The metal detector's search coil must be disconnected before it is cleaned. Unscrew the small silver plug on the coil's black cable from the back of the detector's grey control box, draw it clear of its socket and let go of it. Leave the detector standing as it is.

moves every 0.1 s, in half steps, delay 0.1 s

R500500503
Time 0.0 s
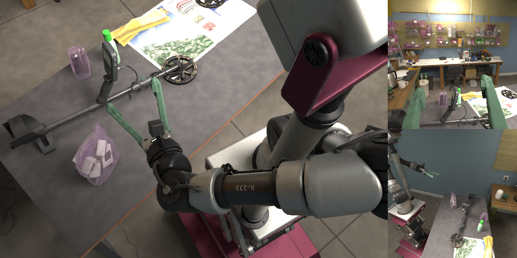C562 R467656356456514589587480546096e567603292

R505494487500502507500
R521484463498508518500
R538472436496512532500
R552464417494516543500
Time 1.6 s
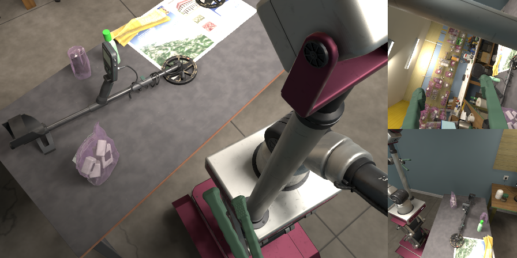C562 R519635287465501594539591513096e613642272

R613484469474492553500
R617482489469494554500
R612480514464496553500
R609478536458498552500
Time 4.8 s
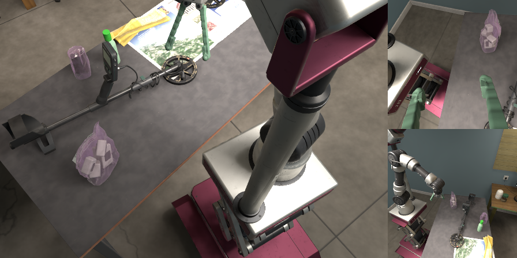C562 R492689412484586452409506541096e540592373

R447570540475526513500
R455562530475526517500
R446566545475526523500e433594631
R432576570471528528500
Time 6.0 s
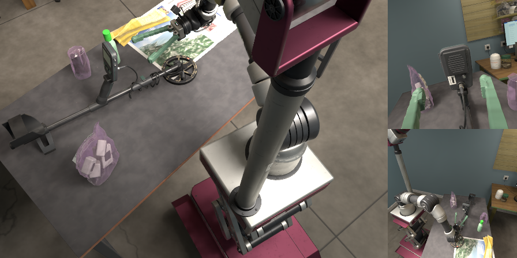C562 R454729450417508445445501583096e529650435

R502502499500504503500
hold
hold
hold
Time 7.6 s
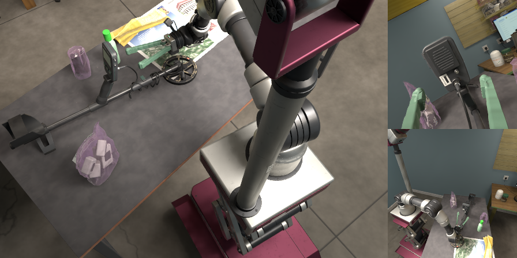C562 R445738447415495447449535579096e525664439

R477518485418494457500
R482512485419492454500
R488506489419490452500
R493504490423490449500e483536497
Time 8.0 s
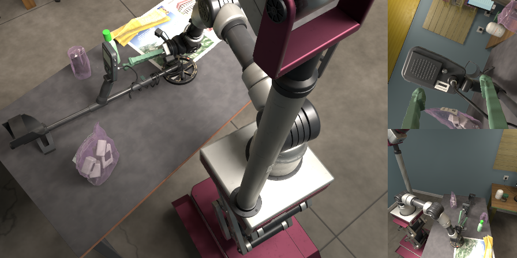C562 R439742444416489448470591530096e522674439

R498500494436492457500e483532497
R499496496450494467500
R502496496470496482500
hold
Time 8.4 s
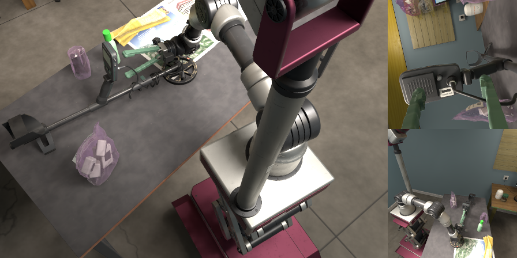C562 R439742443415490448493599492096e520673438

hold
hold
R494498492500500500460
R484496484500500500460
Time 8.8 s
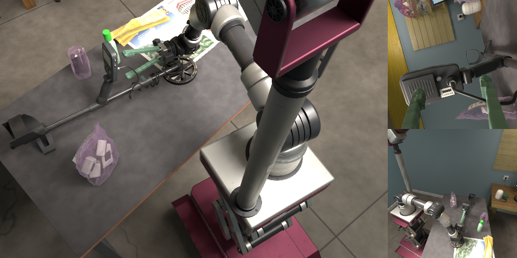C562 R438742443415489448493599491088e520674438

R480496482500500500460
R483496483500500500460
R488496486500500500472
R492496489
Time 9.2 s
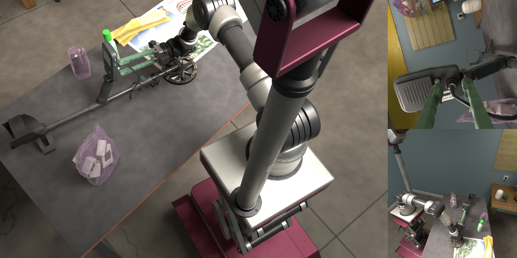C562 R434742440416489448493599491021e518673437

R497496492
hold
R500498497502500499479
hold
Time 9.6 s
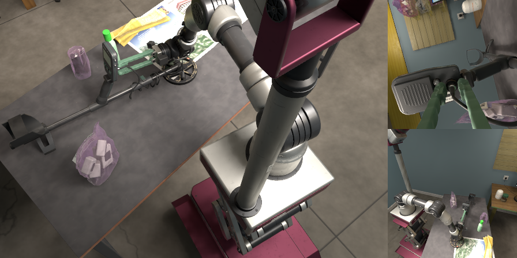C562 R433742440416489447493599491012e517673437

R501498494
R501498494500502500500
hold
R501498494500500500500
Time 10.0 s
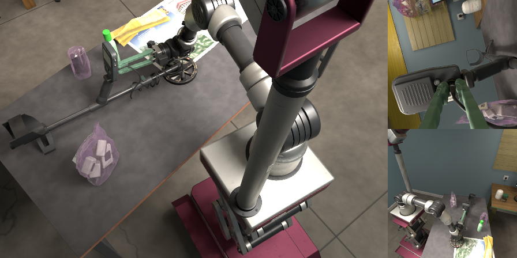C562 R433742440415490448493599491011e517673437

hold
hold
R501498494522504514500
R501498494548506530500
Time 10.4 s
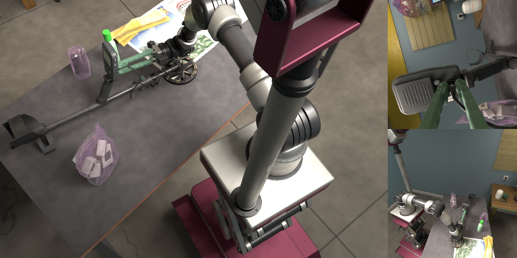C562 R433742440415489448492599493011e517673437

R502500496569508542500e494534502
R500500497583512552500
R501500494589512557500
R501498494589512557500e497534502
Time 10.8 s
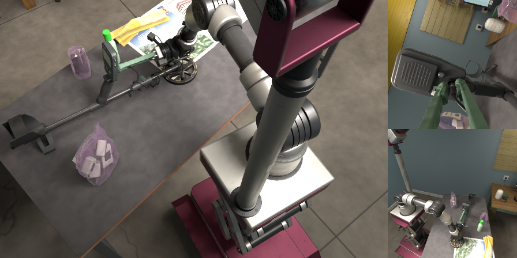C562 R433742440415489448458575552011e518673437

R501500494591512556500
R501500494591512556500
R501498494592512557500e495536503
R501498494589510557500
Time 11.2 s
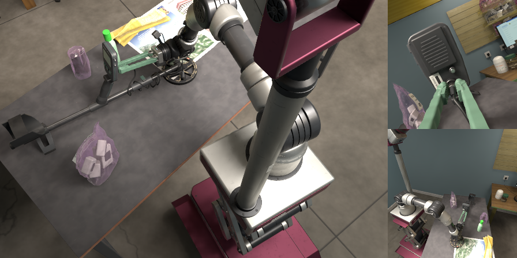C562 R433742440415489449448504585011e518673437

R501498494591510556500
R501498494592512557500
R501498494592512557500e492536503
R499500496588510555500
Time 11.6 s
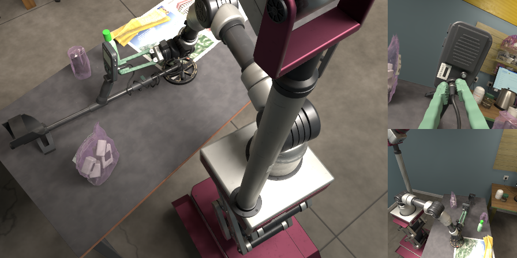C562 R434742440415489449469431566012e519673438

R499498496591510556500
R501498494591512556500
R501498494591512556500e497532502
R499498496591512556500
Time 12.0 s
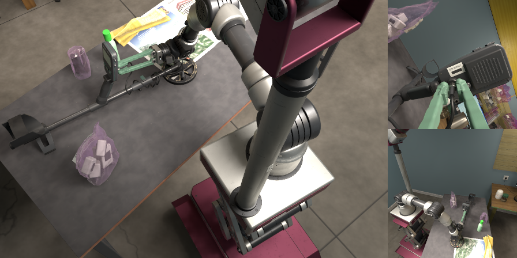C562 R433742440415489448509401506012e520673438

R501498494591512556500
R501498494590512554500
R501498494581510548500e493528500
R501498494565508540516
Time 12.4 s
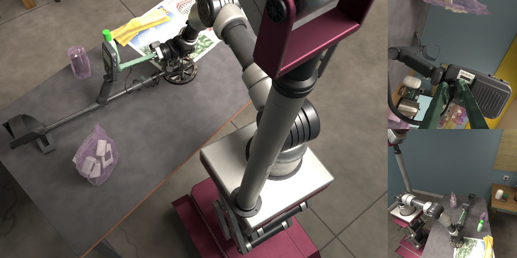C562 R433742440415489448542428445012e521673439

R501498494539504524500
hold
hold
R502496499496500498500
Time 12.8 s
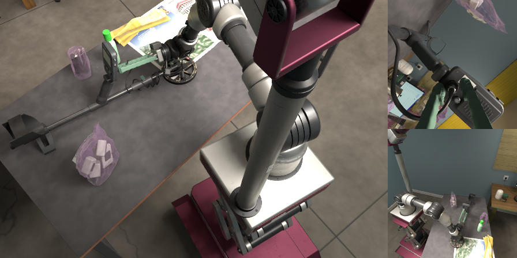C562 R433742440415489448548443434028e521673439

R502496499478498486500
R502498499455494471511
R502498499433490457500
R502498499419488447534e487534499
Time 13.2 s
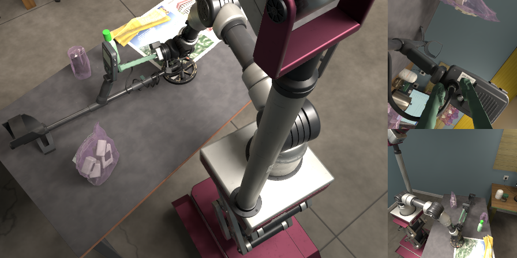C562 R433742440415490448536417458039e521673439

R502498496412488445500
R501498494411488443532
R502498496409488444500e483534497
R503498498409488444520
